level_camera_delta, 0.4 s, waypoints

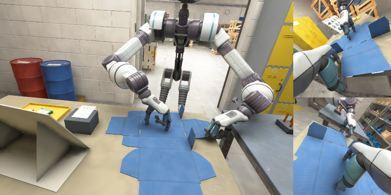R 85 477 657, 1 100 -2, 90 -1 -43, 61, tips 19 -1 152, 20 107 154, 8 54 91. L 360 492 591, -19 98 -7, 93 20 32, 30, tips 22 -22 134, 25 -91 135, 8 -54 93. Base. Camera 498, 3 44 90, 100 -6 0

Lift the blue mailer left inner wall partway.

R500519502501500500485t502507501i501502500m500500500 L495473501491498530494t507494496i499500500m500500500 B500500500
